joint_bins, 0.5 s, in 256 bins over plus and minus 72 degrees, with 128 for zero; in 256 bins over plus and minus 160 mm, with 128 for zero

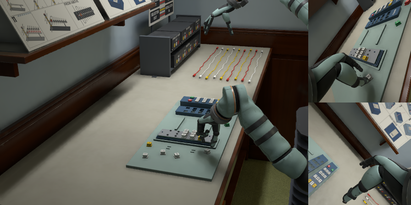R joints 127 70 -81 113 -123 98 -138, 517 -135 1095, 0 0 -100, 100 0 0, 81, tips 13 -10 103, 18 89 104, 3 90 105. L joints 22 39 17 123 94 -116 31, 473 316 849, 3 -2 -100, -88 48 -4, 11, tips 13 -22 105, 13 -55 106, 6 -37 61. Torso joints 162. Base. Camera 284 1442 1429, 28 -89 -37, -96 -30 -2

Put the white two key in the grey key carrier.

128 128 128 128 128 128 128 255 128 128 128 128 128 128 128 128 128 125 121 129 127 120 131 119 35 128 128 128 128 128 128 128 128 129 128 128 128 128
